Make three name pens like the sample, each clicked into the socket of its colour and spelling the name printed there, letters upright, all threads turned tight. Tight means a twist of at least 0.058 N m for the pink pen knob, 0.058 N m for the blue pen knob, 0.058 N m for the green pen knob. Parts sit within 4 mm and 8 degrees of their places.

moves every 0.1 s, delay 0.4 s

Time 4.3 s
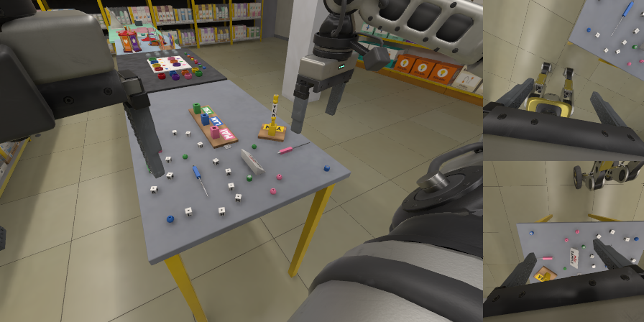C541 R538557348500600500424500435110e599522314 L467537277500600500577500564110e410493235

hold
R500497500 L500497500
R500490500e500491500 L500490500e500491500
R500482500e500482500 L500482500e500482500
R500477500e500478500 L500477500e500477500
R500477500e499479501 L500478500e500478500
R500481500e500479500 L500481500e500479500
R500488500e501484499 L500488500e499485501
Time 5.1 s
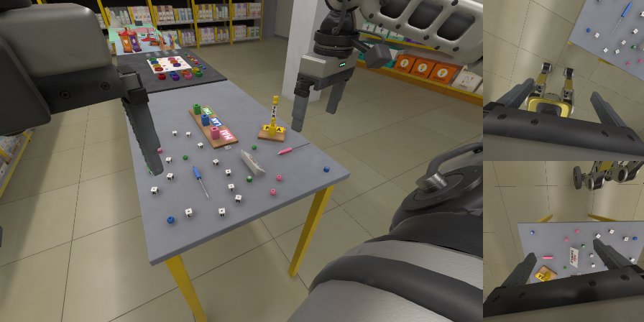C541 R538557348500600500424500435110e599522314 L467537277500600500577500564110e410493235

Re501493499
hold
hold
hold
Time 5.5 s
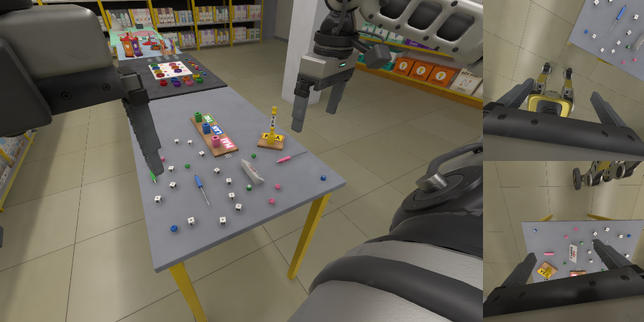C541 R538557348500600500424500436110e598523314 L467537277500600500577500564110e410494235

hold
B500500502
B499500511
B498500524
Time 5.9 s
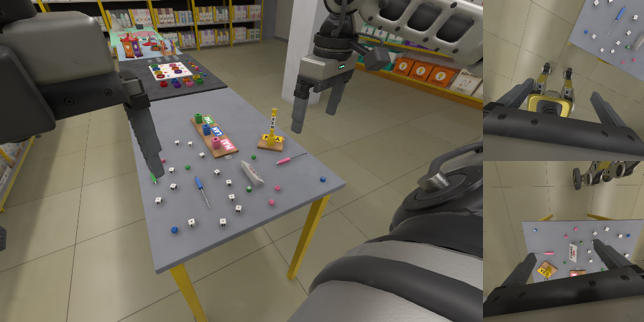C541 R538557348500600500424500435110e599522314 L467538277500600500576500564110e410493235

R499500500 B497500538
R498500500 B496500550
B495500560
L499500499 B494500567
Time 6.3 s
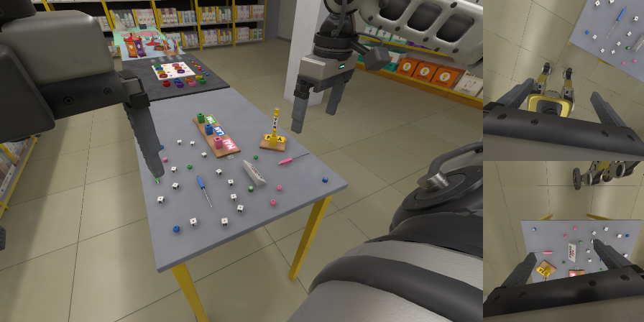C541 R538557348500600500424500435110e599522314 L467537277500600500576500564110e410493235

B493499572
R499500500 B493499575
B493499576
B494500573
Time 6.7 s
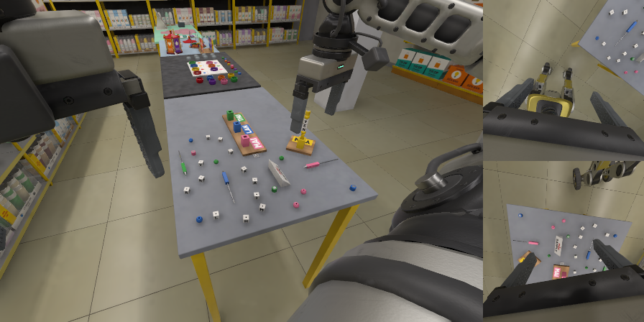C541 R538557348500600500424500435110e600523312 L467537277500600500576500564110e410493238

B494500568
R500499500 B495500561
B496500552
R501500500 B497500540
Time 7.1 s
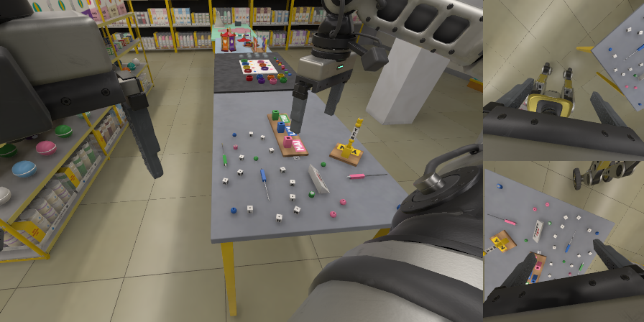C541 R538557348500600500424500435110e601523312 L467537277500600500576500564110e410493238

B498500528
L501500501 B499500514
R501500500 B504500503
L501500501 B517500497
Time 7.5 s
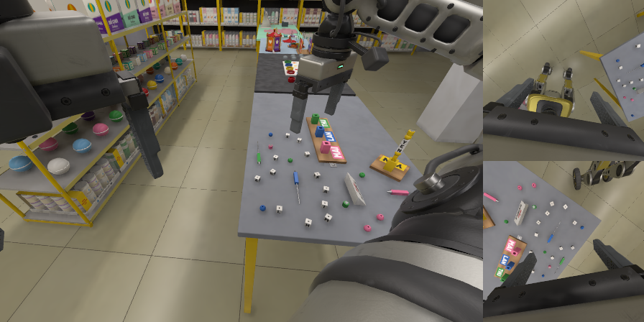C541 R538557348500600500424500435110e598523315 L467537277500600500577500564110e410493235

R500500501 L500500501 B534499495
B546499494
B550500494
B546500494
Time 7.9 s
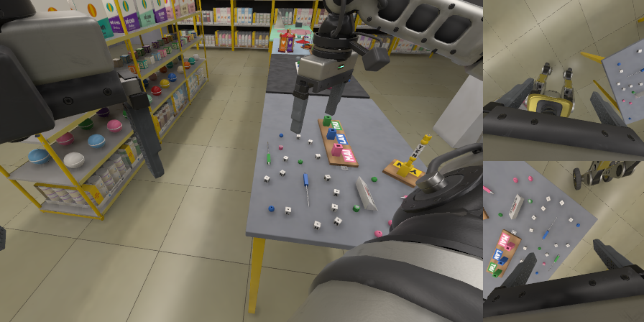C541 R538557348500600500424500436110e598523315 L467537277500600500577500564110e410493235

B534500495
B517500498
hold
B499500500
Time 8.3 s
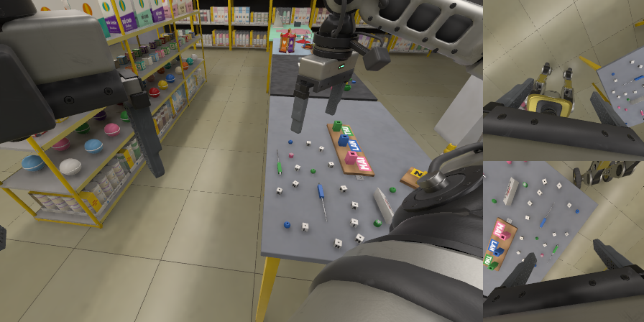C541 R538557348500600500424500435110e600523312 L467537277500600500576500564110e412493233

B500500500
B503500500
B505500499
B505500499
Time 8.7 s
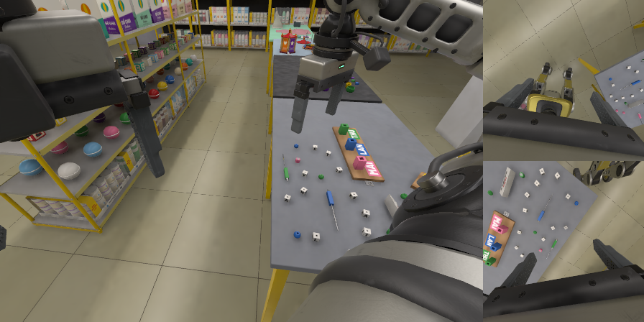C541 R538557348500600500424500436110e598523314 L467537277500600500577500564110e410493235

B506500499
B507500499
B508500499
B508500499
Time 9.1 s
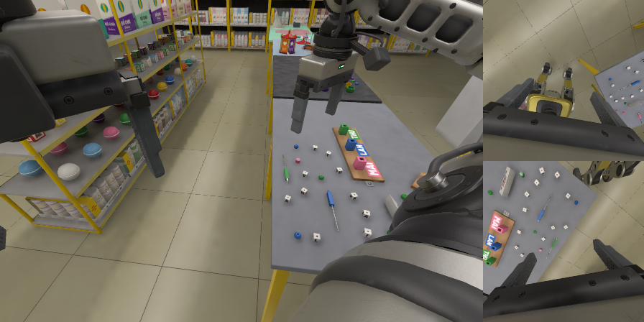C541 R538557348500600500424500435110e599523314 L467537277500600500576500564110e410493235

B508500499
B509500499
B510500499
B510500499
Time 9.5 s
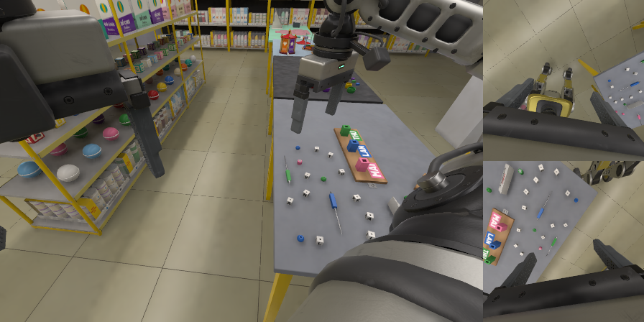C541 R538557348500600500424500435110e599523314 L467537277500600500576500564110e410493235

B510500499
B510500498
B511500498
B511500499
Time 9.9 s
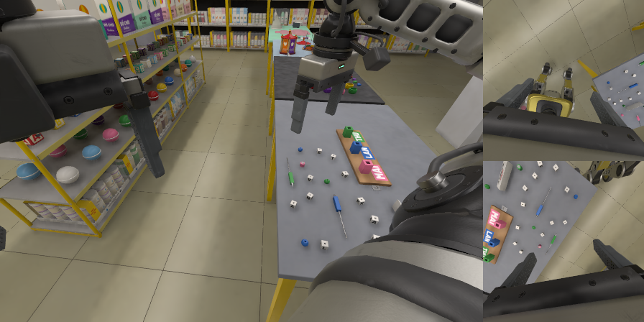C541 R538557348500600500424500435110e599523314 L467537277500600500576500564110e410493235

B511500499
B511500498
B511500498
B510500499
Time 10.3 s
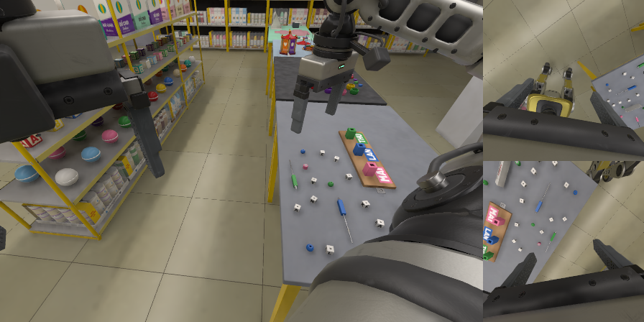C541 R538557348500600500424500435110e598523314 L467537277500600500576500564110e410493235

B510500499
B510500499
B509500499
B509500499
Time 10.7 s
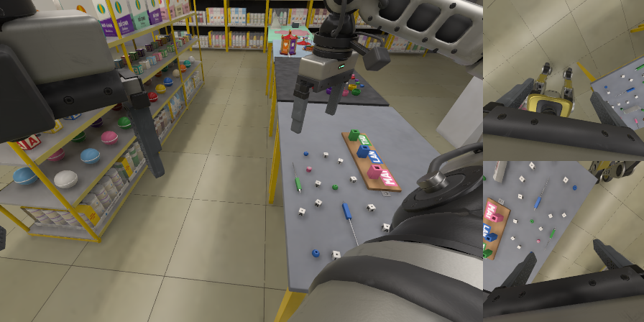C541 R538557348500600500424500435110e599523314 L467537277500600500576500564110e410493235

B508500499
B507500499
B507500499
B506500499
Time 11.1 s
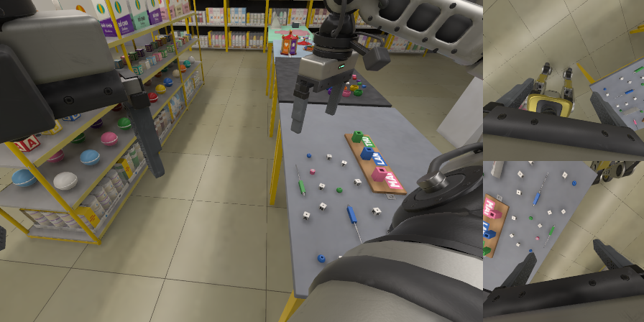C541 R538557348500600500424500435110e599523314 L467537277500600500576500564110e410493235

B505500499
B504500499
B503500500
B502500500
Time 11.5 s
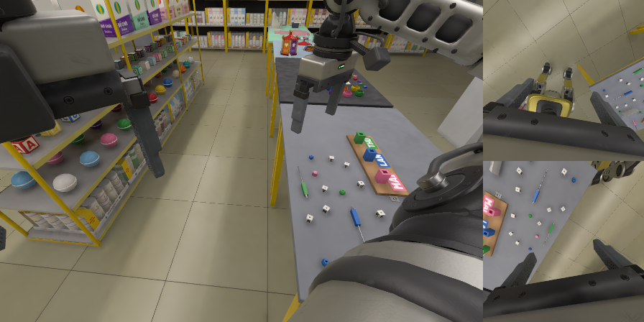C541 R538557348500600500424500435110e599523314 L467537277500600500576500564110e410493235

hold
hold
hold
hold
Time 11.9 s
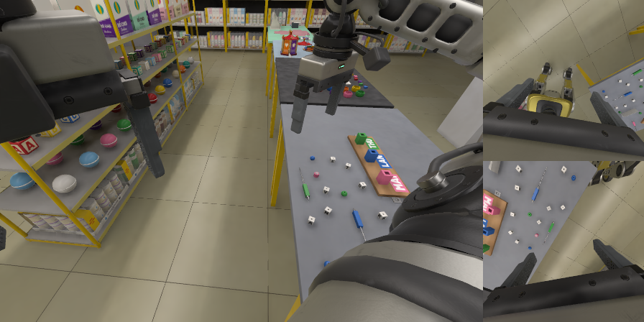C541 R538557348500600500424500435110e599523314 L467537277500600500576500564110e410493235

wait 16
B501500501
hold
hold
hold
hold
hold
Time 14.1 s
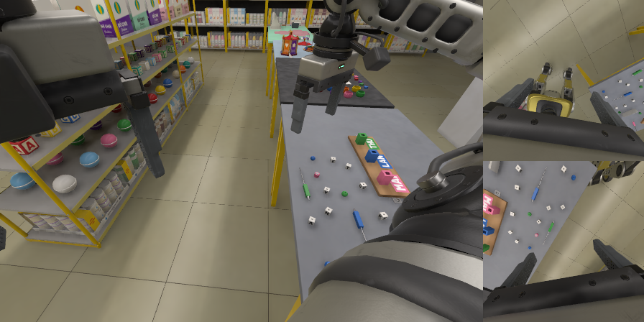C541 R538557348500600500424500435110e598523314 L467537277500600500576500564110e410493235

hold
hold
hold
hold
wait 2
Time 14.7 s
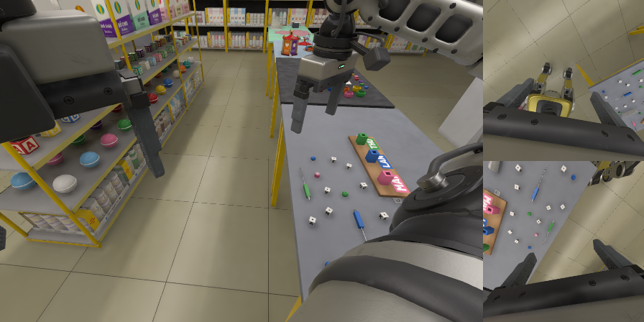C541 R538557348500600500424500435110e599523314 L467537277500600500576500564110e410493235

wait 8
B501500501
B502500504
B502500505
hold
hold
hold
hold
hold
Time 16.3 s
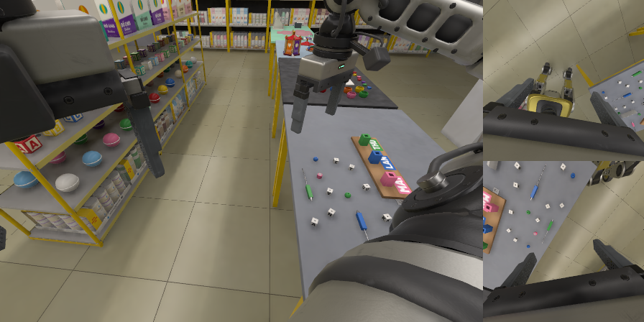C541 R538557348500600500424500435110e599523314 L467537277500600500576500564110e410493235

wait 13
R498500504500505500460e500493499
R496500508501511501460e498484498
R495500512501516501460e496480499
R494499514502518501460
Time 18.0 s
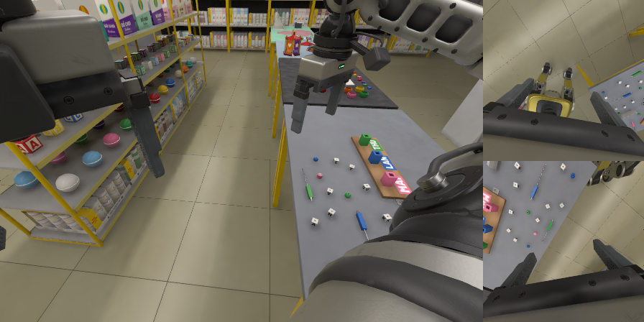C541 R538557348500600500424500435110e599523314 L467537277500600500576500564110e410493235

R493500515502519501472
R493500515502519501500
R494500514501520501500
R495500514502520501500
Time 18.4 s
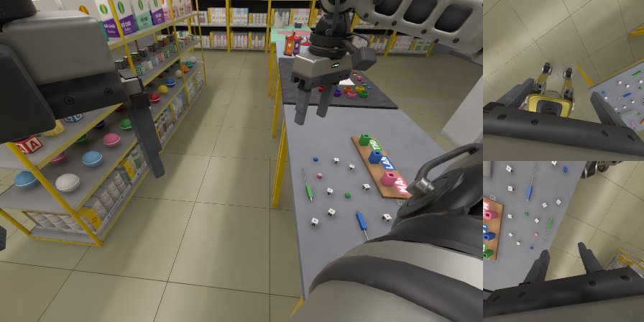C541 R537557351499600501415500447056e598517314 L467537277500600500577500564110e410493235

R496500514502519500500
R498500514502519500500
R500500514502519500500
R502500514502519500500e495498503
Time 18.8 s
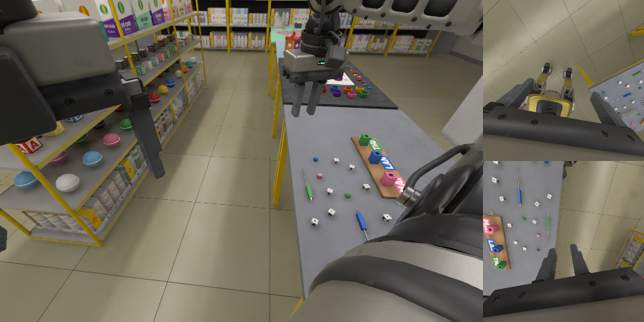C541 R534557358499600504403500477028e594510315 L467538277500600500576500564110e410493235

R505500513502519500500
R508501511502520500500
R509503509502520500500
R508506507502519499500
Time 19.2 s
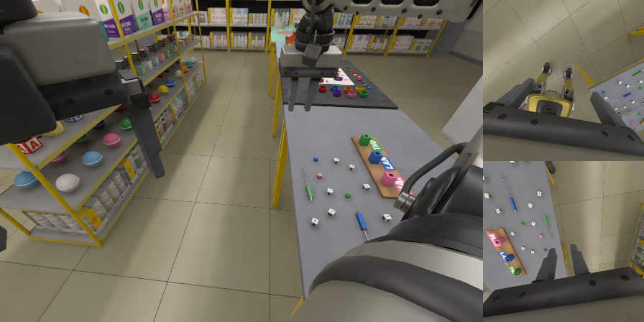C541 R533558363500600506400500502028e590504316 L467538277500600500577500564110e410493235

R507508505502519499500
R506510503501519499500
R506512501501519499500
R506513500502519499500
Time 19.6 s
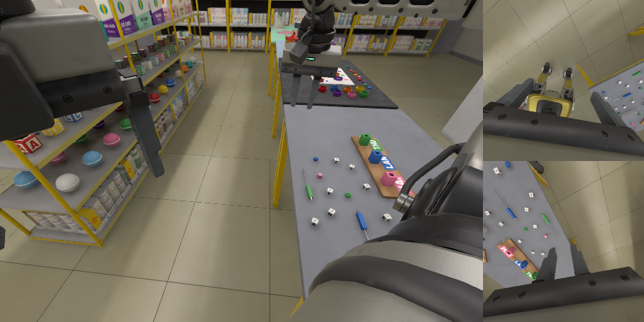C541 R536558369503600509406500535028e589504316 L467537277500600500576500564110e410493235

R505514499502519499500
R505514499501520499500
R505515499501520499500
R505515499501519498500
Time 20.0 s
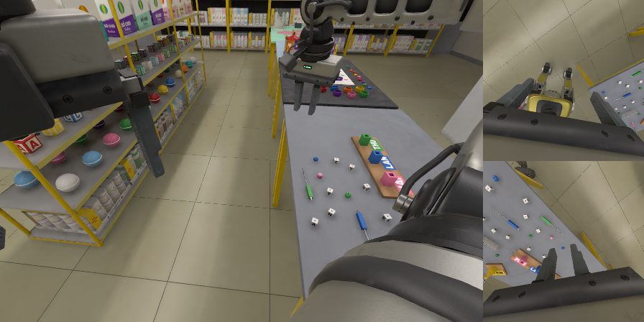C541 R539562370507599509418500557028e588503317 L467537277500600500576500564110e410493235

R505515498501519498500
R504515498501519499500
R504514498501519499500
R504515498501520498500
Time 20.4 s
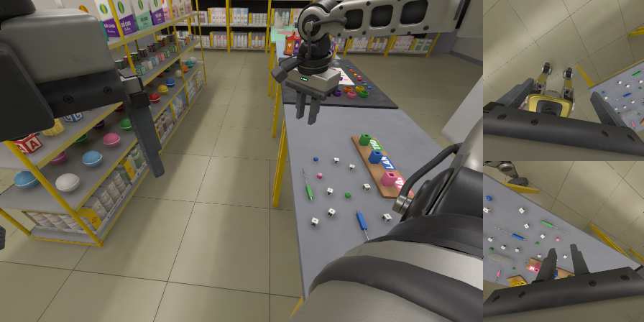C541 R541569370512599509441500580028e588503317 L467537277500600500576500564110e410493235

R504515498500520498500
R505515498500519499500
R505514498500519499500
R504515498500519498500
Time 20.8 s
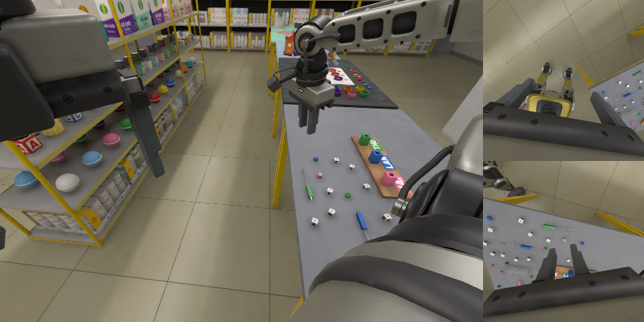C541 R543575369516598506466500594028e586503318 L467537277500600500576500564110e410493235

R504514498500519498500
R504515498500519498500
R504515498500520498500
R504515498500520498500
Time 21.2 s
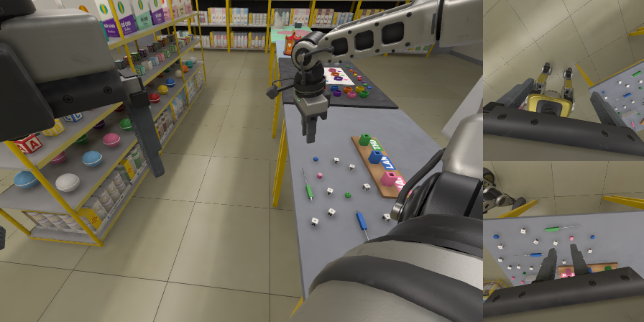C541 R545582368520598501494500600028e584503320 L467537277500600500577500564110e410493235

R504514497500519499500
R504515497500519499500
R504515497499519498500
R503515498499519498500
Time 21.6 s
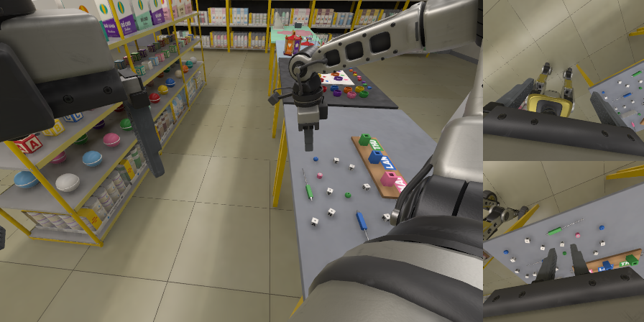C541 R547588367522597495524500597028e580504323 L467537277500600500576500564110e410493235

R503514498499519499500
R503514497499519499500
R503515498499519499500
R503515498499519499500
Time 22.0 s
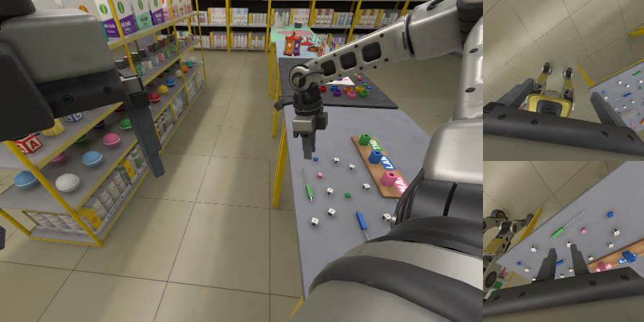C541 R548595366522597487550500586028e578506325 L467537277500600500576500564110e410493235

R503515497499520499500
R503515497499520499500
R503515498498519499500
R503515498498519499500
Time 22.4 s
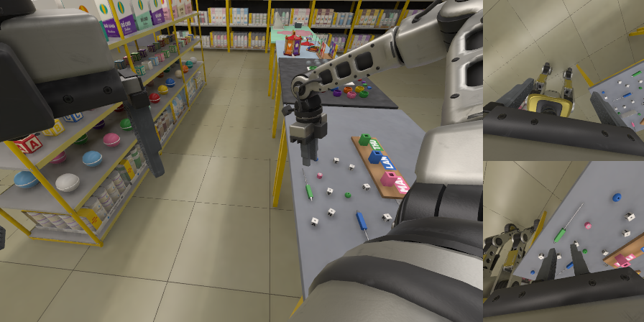C541 R550601365519596480573500569028e576508328 L467537277500600500576500564110e410493235

R503515498499519500500
R502515498499519500500
R502515498498519500500
R502516498498519499500
